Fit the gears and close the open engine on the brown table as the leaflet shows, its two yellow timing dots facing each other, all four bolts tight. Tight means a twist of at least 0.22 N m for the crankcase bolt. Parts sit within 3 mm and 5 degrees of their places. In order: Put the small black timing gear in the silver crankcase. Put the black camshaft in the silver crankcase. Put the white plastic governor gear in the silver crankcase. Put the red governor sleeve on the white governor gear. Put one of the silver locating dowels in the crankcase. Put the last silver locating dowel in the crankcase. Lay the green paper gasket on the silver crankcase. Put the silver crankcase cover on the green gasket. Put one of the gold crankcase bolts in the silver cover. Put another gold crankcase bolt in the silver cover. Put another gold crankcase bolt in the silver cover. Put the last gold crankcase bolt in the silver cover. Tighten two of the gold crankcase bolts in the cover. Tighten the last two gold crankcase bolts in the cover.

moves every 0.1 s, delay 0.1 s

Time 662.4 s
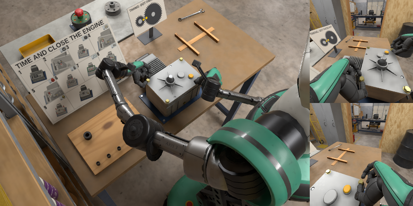C560 R553730415463582544577500564011t517528607i518565608m507544570r491540562l478540556e632713370 L497730409554582480466500406012t517472606i517435608m506456567r490460559l478459552e498674324

Rm500500504r500499503l501499503 Lm500500506l501501506
Li500501500m500501505r500500502
Rr499500502 Lr500500502l501501504
Rl500500501 Lr500500502l500500502
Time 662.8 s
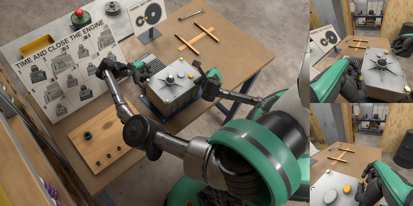C560 R553730415463582544577500564011t517528606i517565608m507544573r490540565l479539559e632713370 L497730409554582480466500406011t517471606i517434608m506457573r490460563l479461558e498674324

Rr500501501 Lr500500502l500500501
Rm499500501 Lr500500502
R500499500500497500500 L500500500500497500500r500500502
R501499501500485500500 L499500499500484500500t500500501
R502499501500473500500 L499501498500472500500
R503499501500467500500e548494522 L500500496500465500500
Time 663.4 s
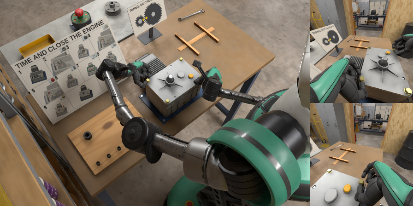C560 R552729415460582541571500570011t517528606i517566608m506544574r491540566l479539559e635713372 L497730409555582484473500404011t517471606i517434608m506457574r490460566l479461559e496676320

R502499501499466500500 L501498497500463500500
R502499502499466500500 L501499497500463500500
R501499502499466501500e546479530 L502500498501464500500
R501500502500467501500 L502500498501466500500e498501469
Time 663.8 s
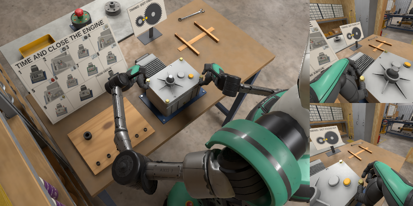C560 R552729415445582515527500596011t517528606i517566608m506544574r491540566l479539559e658707384 L496730409554582516529499404011t517471607i517434608m506457574r490460566l479461559e491679294

R500499503500468501500 L503499498501467499500
R500499503499467500500 L502499499500466499500
R500499502499466500500 L502500499500464500500
R500499502499466501500 L501500499500463500500
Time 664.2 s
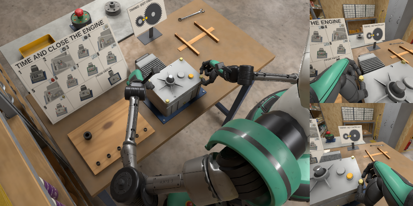C560 R552729414444582489481500598011t517528606i517566608m506544574r491540566l479539559e671695398 L497730409542582539569499427011t517471607i517434608m506457574r490460566l479461559e494684287

R499499503499466501500e515458537 L501500500500462500500
R499499503499465501500 L500500500500462501500
R499498504500466500500 L501500500500463501500
R499499504500467500500 L501501499500463500500
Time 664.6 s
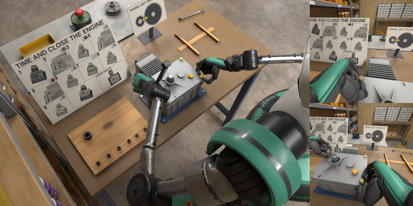C560 R552729413454582467442500582011t517528606i517566608m506544574r491540566l479539559e674683408 L497730409521582554593500464011t517471607i517435608m506457574r490460566l479461559e503694289

R498498504499468501500t500501500i500498500 L501501498499465500500t500498500i500502500
R498498503499478501500t500505500i500495500 L501502498499475500500t501495500i501505500
R499498502500490501500 L501502499499488500500t500495500
Ri501495500 Li500505500
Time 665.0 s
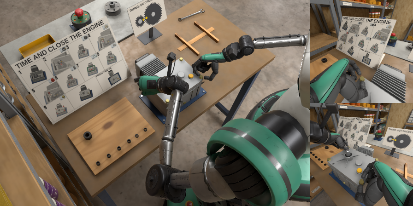C560 R552729414470582451415500552009t517529606i518564608m506544574r491540566l479539559e670673418 L496730409496581558600500507008t517469607i518436608m506457574r490460566l479461559e514702298

Ri501495500 Li500505500
Rt500501500i500495500 Lt500499500i500505500
Rt501502500i500500499 Lt500498500i500500499
R500500500t500503500 Lt501497497i501505497r500500499
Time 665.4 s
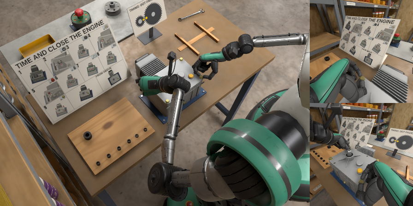C560 R552728414471582451413500550003t517534606i518559609m506543574r491540566l479539559e670673418 L496730408494582557599500510002t517466607i518442609m506457574r490460566l479461559e515702299

Rt500503500 Lt502489493i503512493m500500497r500500497l500500497
Rt500504498i501493498m500500499 Lt502484489i504518488
Rt501510494i502486494m501500497r499500497l500501498 Lm500500497r500500497l501500497
Rt503517489i504481488l501500497 Lt503483491i501520487m500500497r500500497l501499498
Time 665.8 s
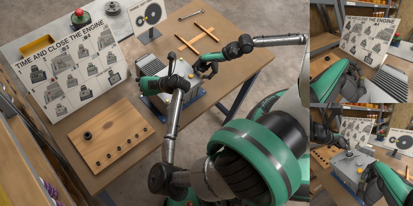C560 R552728414471582451413500550002t517535607i518560608m506544574r491540566l479539559e670673418 L496730408494582557599500510000t517464605i521441609m506457571r490460564l478461557e515702299

Rt503518488i504482488m500500497r500500497l501500497 Lm500500497r500500497l501499498
R502501499500510500500t502519487i504482488m500500497r500500497l501501497 L500500501500511500500m500500497r500500497l500500498
R502501498500522500500i504482489m500500497l501500497e511513485 L499500502500524500500m500500497r500500497l500500498
R503501497500530500500m500500497r500500497l500500498e513526474 L498500502500533500500
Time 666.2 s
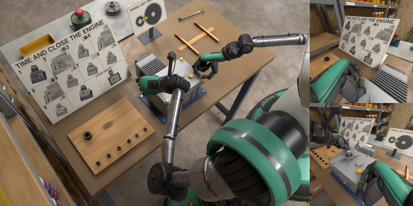C560 R552729414469582452416500554001t519534607i519558608m506544570r490540562l479539556e670673418 L496730408497582557600500506001t516465606i519442609m506457568r490460560l479460554e514702298

R502501497499534500500m500500497r500501497l500500498 L498501502500536500500i503519486m500500497r500499498l500499498
R502502497499535500500 L499501503500537500500e468472481
R502502497500535500500m500500497r500501498l500501498 L500501503500537500500
R502502497500535500500 L500501503500537500500m500499499r499499499l500499499
